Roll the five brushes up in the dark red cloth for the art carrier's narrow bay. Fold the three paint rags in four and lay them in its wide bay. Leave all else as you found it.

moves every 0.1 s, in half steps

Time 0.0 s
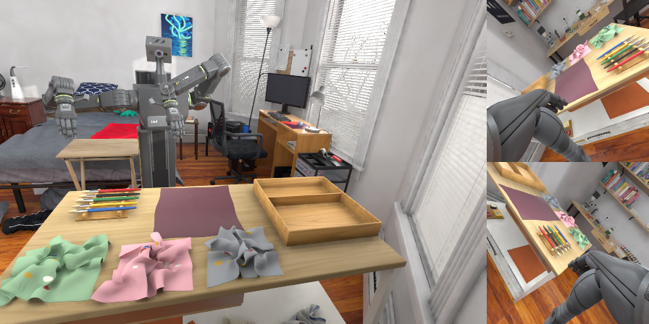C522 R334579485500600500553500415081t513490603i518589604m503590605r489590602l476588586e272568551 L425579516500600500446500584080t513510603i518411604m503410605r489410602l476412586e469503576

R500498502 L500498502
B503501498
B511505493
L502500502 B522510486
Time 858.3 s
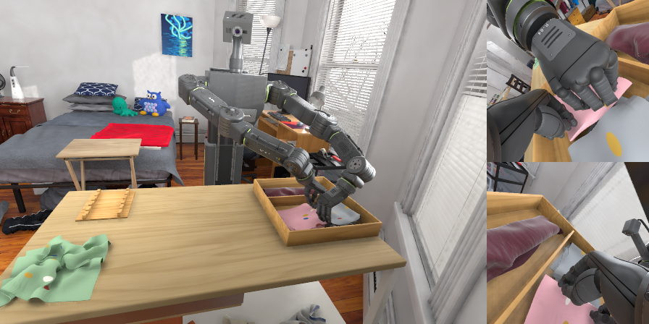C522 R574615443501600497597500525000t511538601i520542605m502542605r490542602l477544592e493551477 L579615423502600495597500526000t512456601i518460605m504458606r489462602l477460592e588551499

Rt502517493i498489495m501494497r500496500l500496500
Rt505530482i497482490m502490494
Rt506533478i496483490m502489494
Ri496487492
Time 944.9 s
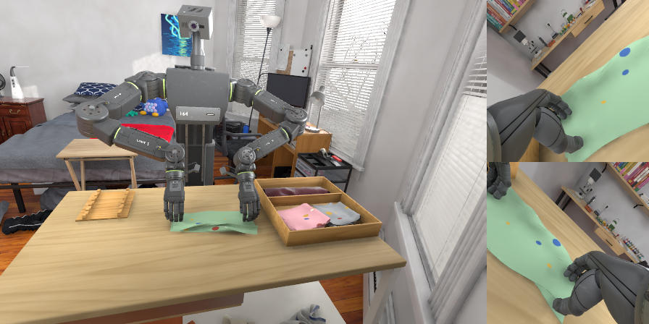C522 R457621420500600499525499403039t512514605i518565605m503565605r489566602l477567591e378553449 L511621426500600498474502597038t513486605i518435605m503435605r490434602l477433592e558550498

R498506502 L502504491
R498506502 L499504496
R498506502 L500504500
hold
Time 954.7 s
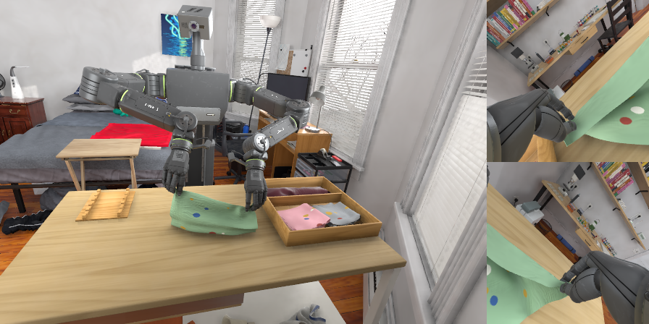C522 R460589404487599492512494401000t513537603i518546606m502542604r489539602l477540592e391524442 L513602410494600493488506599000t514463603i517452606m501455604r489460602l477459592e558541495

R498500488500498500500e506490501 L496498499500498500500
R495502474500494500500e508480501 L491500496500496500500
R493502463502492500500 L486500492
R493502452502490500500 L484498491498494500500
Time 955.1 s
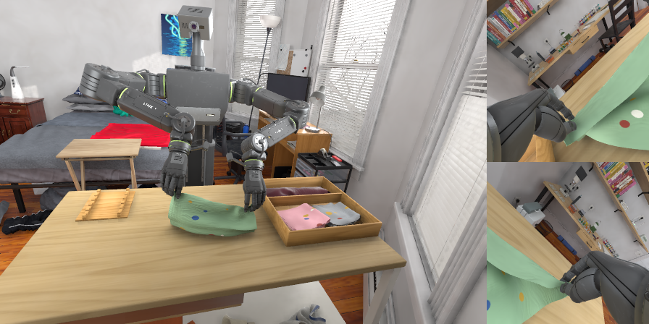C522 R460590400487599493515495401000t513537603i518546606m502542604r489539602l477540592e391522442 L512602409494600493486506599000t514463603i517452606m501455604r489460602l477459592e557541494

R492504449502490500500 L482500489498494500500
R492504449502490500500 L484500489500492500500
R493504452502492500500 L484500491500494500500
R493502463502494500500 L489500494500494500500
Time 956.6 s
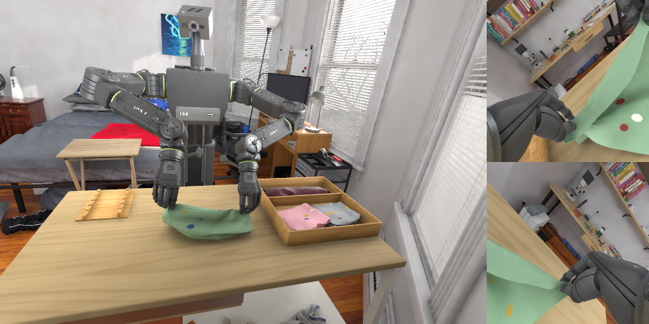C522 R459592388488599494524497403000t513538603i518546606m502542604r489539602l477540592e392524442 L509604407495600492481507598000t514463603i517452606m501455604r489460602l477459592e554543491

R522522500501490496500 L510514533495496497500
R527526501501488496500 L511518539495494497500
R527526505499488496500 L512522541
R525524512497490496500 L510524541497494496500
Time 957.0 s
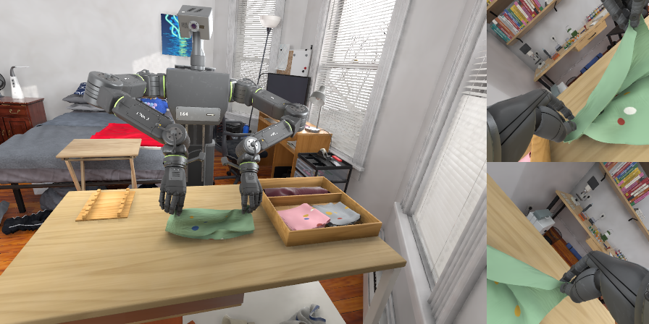C522 R464597388490599494530497405000t512538603i518545606m502542604r489539602l477540592e394527442 L511607413497599489478510597000t514463603i517452606m501455604r489460602l477459592e557545494

R521522516495492497500 L509526539497494496500
R519520525493494495500 L507530539495494495500
R516518530491496496500 L507530537
R514514530491496496500 L504528534497496496500e506512513
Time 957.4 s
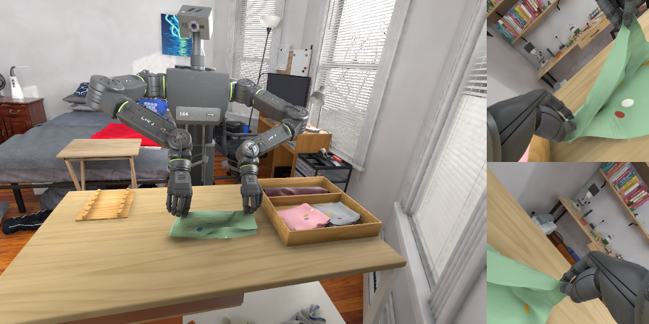C522 R467600392493599490533493406000t512538603i518545606m502542604r489539602l477540592e395530441 L512612419499599487476512596000t514463603i517452606m501455604r489460602l477459592e559548498

R509510525 L503520526
R505506517496498499500 L501512516498498498500
hold
hold
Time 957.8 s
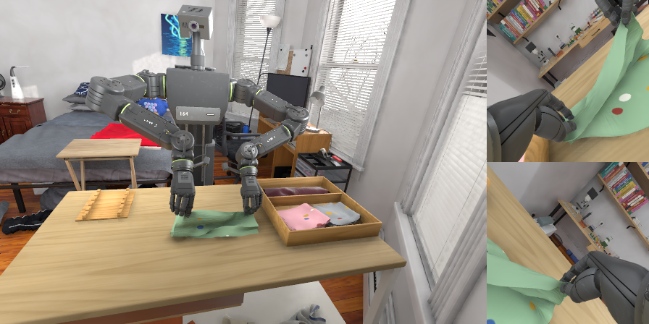C522 R468601394493599487534490406000t512537603i518545606m502542604r489539602l477540592e395531442 L512614421500599486475514596000t514463603i517452606m501455604r489460602l477459592e560549499

hold
hold
R497496515498502498500 L501502508
R495494529 L505506513502500500500
R493492548495506497500 L506512521504500497500
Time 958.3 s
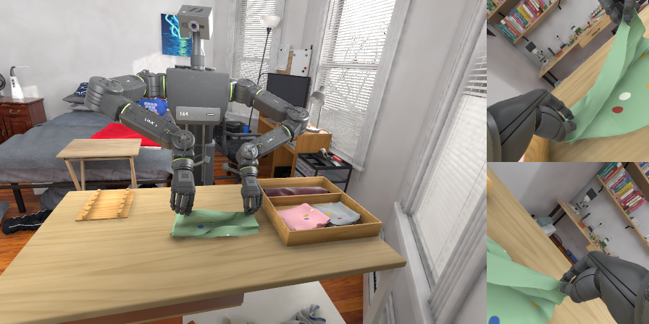C522 R468601397494599486533489406000t512537603i518545606m502542604r489539602l477540592e394531442 L513615422500599486475513596000t514463603i517452606m501455604r489460602l477459592e560549500

R491494559493506497500 L509514525506500497500
R491502561493508497500 L507514527506500497500
R490512557495508497500e496508501 L506514523506500497500
R491522550499508494500 L506512519506498499500
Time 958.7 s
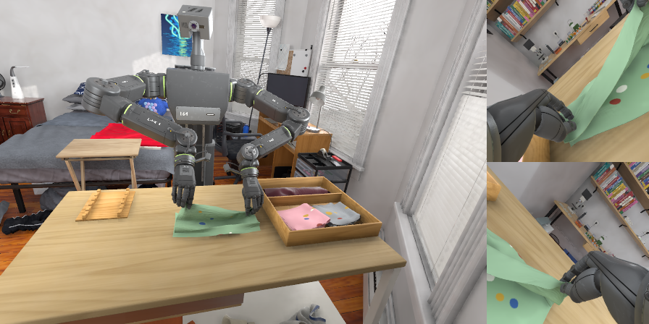C522 R466601406495598483529485405000t512537603i518545606m502542604r489539602l477540592e391532442 L514617426502599489475511596000t514463603i517452606m501455604r489460602l477459592e561550502

R490530547501508494500 L507510515506498499500
R488536543503508493500 L506508513506500501500
R487540541503508493500 L504506511506500501500
R486538533503506495500 L503504507506500501500
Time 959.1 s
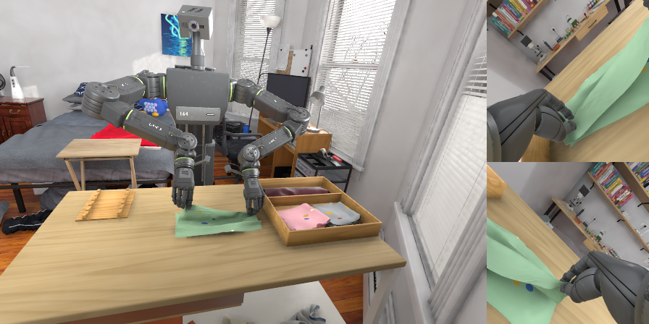C522 R465607413498599484524485404000t512538603i518545606m502542604r489539602l477540592e390536442 L515619428502600493474507596000t514463603i517452606m501455604r489460602l477459592e562550502

R487534527503504495500 L501502506506500501500
R491522516504502497500
hold
hold
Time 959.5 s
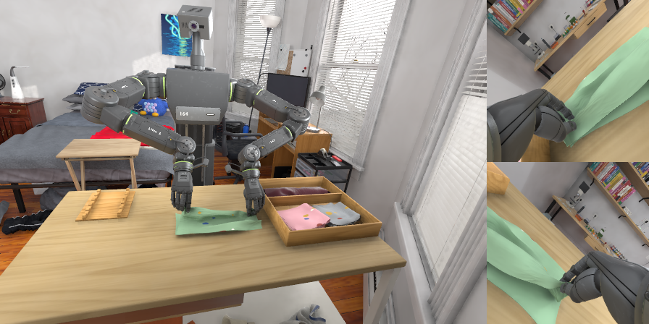C522 R464611415500599486522487403000t512538603i518545606m502542604r489539602l477540592e389539443 L516619429501600495474505597000t514463603i517452606m501455604r489460602l477459592e562550502

hold
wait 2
R496500511496500499500 L498500502
R494500521491500498500
R488504535485500495500e494512503 L497500505498500500500
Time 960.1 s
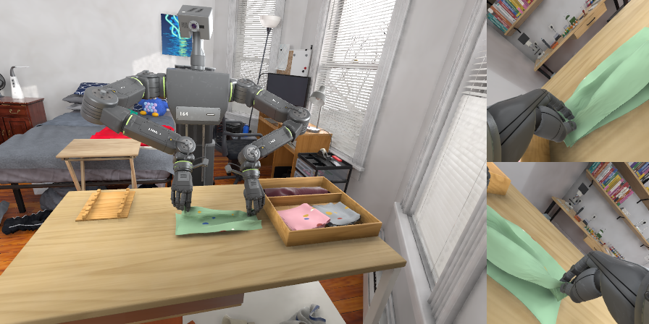C522 R463611417500599484522484404000t512538603i518545606m502542604r489539602l477540592e389539443 L516619429501600495474505597000t514463603i517452606m501455604r489460602l477459592e562550502

R486504543480500493500e494514503 L497500505
R484508544476500492500e498514502 L497502505498500498500
R487508537478500492500e504512501 L496502503498500498500
R490512522480500493500e512508500 L496504503
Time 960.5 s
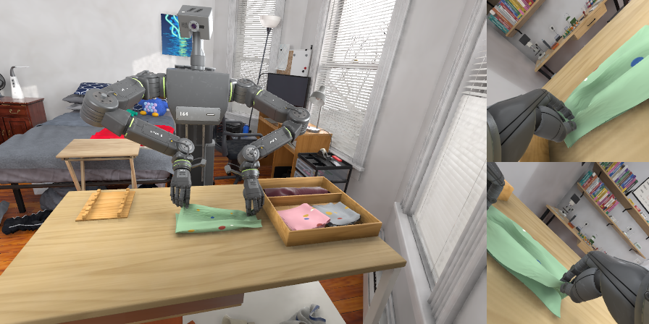C522 R461613423504596472522472407000t512538603i518545606m502542604r489539602l477540592e388542443 L515619429502600494474506596000t514463603i517452606m501455604r489460602l477459592e562550503

R493516505482500493500e518504499 L498504500
R495522495485500495500e516508499 L498506500
R498526488485498495500e514516501 L500508498
R497524486489498496500
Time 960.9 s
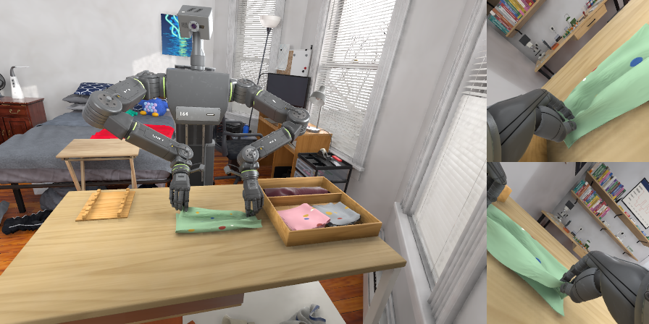C522 R460616422508593463521463410000t512538603i518545606m502542604r489539602l477540592e390543443 L515620429502600494475507596000t514463603i517452606m501455604r489460602l477459592e561551502

R498520488491500496500 L500506500m503511495
hold
R500506498498500498500 L500504502
Lr500501500
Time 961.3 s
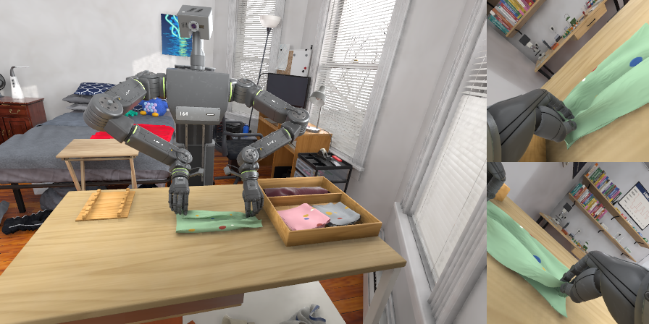C522 R460618420509592461520460411000t512537603i518545606m502542604r489539602l477540592e391545444 L515621429502600494475507596000t515463603i517452606m501456604r489460602l477459592e561551502

hold
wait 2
R500488498502500502500 L500494498
R501474496505502503500 L501486496
R502454491509502504500 L500472490500502500500
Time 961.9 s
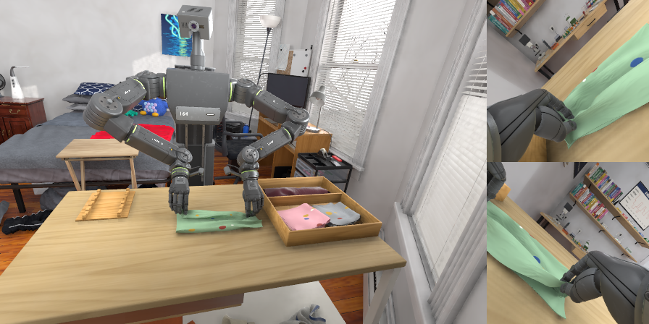C522 R460617420508592462521461410000t512537603i518545606m502542604r489539602l477540592e390544444 L515620428502600494474506596000t515463603i517452606m501456605r489461602l477459592e561551502

R504438487514502508500e495448493 L499462486500504500500
R505430485518502509500e497438493 L499454482500506500500i498525488l500501500
R507428480518502509500e495432493 L498452478500506500500i498526487m502507496
R505434475518504509500 L497454474500506502500t503468478e500472488
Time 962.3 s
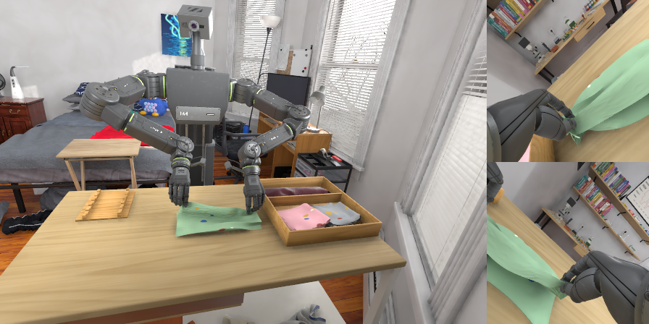C522 R461607418504595470521470407000t512538603i518545606m502542604r489539602l477540592e389535442 L515614425502600494477506597000t516461602i518451606m502461603r489461602l477459592e561547501

R504438467518506509500 L494456469500508502500e495472483
R502442457518510511500 L491460465501510504500i497527487r500501500e492472481
R499446451518512511500 L491462461501512506500
R496454446520514510500 L488468459503514506500m502506497l500501500
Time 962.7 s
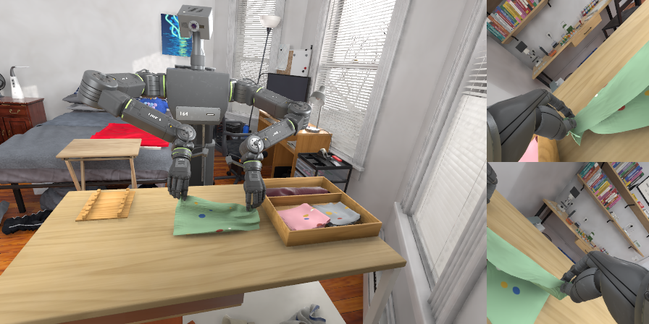C522 R462598411497598480518481404000t512538603i519546606m502542604r489539602l477540592e390526442 L514607420500600495482505598000t516460602i519450607m502461602r489462602l477460592e561543498

R494466444520516509500 L487472462503514506500t503468478i497528486
R491480441521516504500 L484478466505512503500
R489492439523516502500 L480484469504512501500
R485500440523514502500 L479488473504510501500i497529486
